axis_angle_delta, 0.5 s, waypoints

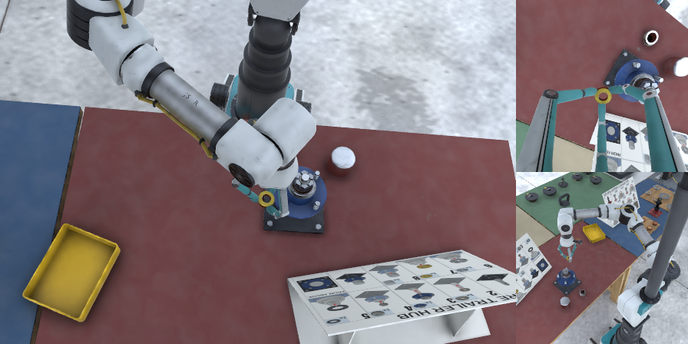R 558 69 158, 0 0 -100, -15 99 0, 26, tips 0 -18 197, 18 11 199, -17 10 198. Base. Camera 942 42 1116, -42 0 -91, -19 98 9

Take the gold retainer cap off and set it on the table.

position: 3.5 -3.9 -12.3; rotation: -0.51 -0.86 0.06 0.2; gripper: 2.9; thumb: 0.0 2.9 -1.1; index: -4.2 -2.3 -2.2; middle: 4.2 -1.8 -2.1
base: 0.0 0.0 0.0
